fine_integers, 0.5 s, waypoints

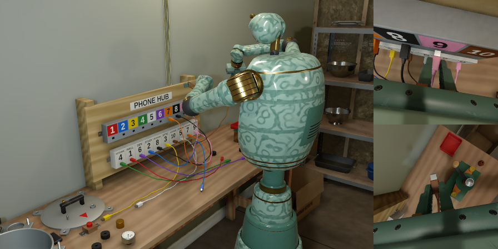R 510 -428 386, 31 -29 -91, -69 -72 0, 14. L 556 -40 272, 52 5 -85, -1 -100 -7, 14. Base. Camera -653 1362 818, 62 -72 -32, -76 -65 -2
51038,-42832,38646,27107,-10945,6001,1430,55628,-4035,27209,-29655,405,-8319,1447,0,0,0

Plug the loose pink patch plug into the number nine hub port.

51016,-42825,38660,27108,-10945,6002,16,57081,-4013,27113,-29650,384,-8321,33,5,-2,0
